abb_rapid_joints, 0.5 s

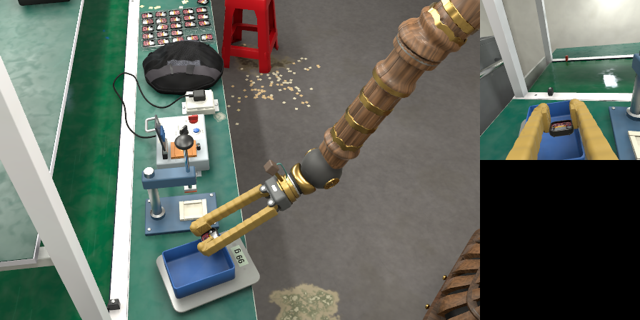R joints -34 37 120 148 47 13, 763 659 114, 47 80 -38, 86 -51 0, 35. Camera 242 1150 1124, 44 -53 -73, -78 -62 -2
MoveAbsJ [-34.3,36.5,120.1,147.7,47.4,12.9], vmax, fine, tool0;
g_MoveTo 35.5;

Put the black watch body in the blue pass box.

MoveAbsJ [-36.9,37.4,118.0,149.5,45.8,13.4], vmax, fine, tool0;
g_MoveTo 29.6;
